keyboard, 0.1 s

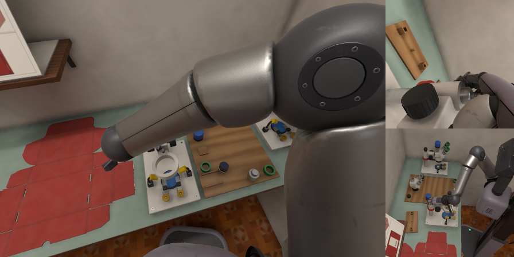R -102 414 271, 37 92 16, -28 -5 96, 81, tips 13 -7 104, 18 95 99, 3 93 104, -10 87 103. Base. Camera 589, 0 81 59, 100 0 0

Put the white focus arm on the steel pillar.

> thumb 1 -4 0 index 1 3 -1 middle -1 4 -1 ring -1 2 0
